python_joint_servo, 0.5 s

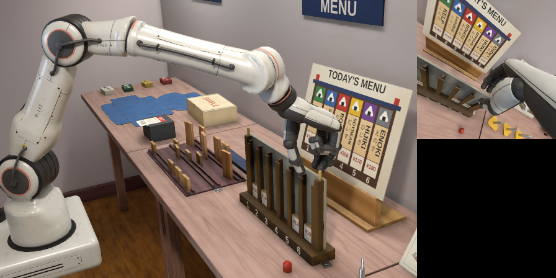R joints 33 22 84 14 51 -59, 678 -296 234, 0 1 -100, 100 -4 0, 27, tips 21 43 176, 33 91 178, 9 91 178, -14 56 90, -30 56 83. Torso joints 480. Base. Camera 64 -1206 732, 34 87 -36, 92 -39 -8
arm.servo_j([0.577, 0.390, 1.474, 0.239, 0.888, -1.031])
arm.gripper.move(0.027)
arm.move_thumb(0.021, 0.043, 0.176)
arm.move_index(0.033, 0.091, 0.178)
arm.move_middle(0.009, 0.091, 0.178)
arm.move_ring(-0.014, 0.056, 0.090)
arm.move_little(-0.030, 0.056, 0.083)
torso.move(0.480)
base.move(0.000, 0.000, 0.000)

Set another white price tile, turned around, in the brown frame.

arm.servo_j([0.576, 0.376, 1.425, 0.192, 0.952, -1.011])
arm.move_ring(-0.014, 0.057, 0.094)
arm.move_little(-0.030, 0.056, 0.084)
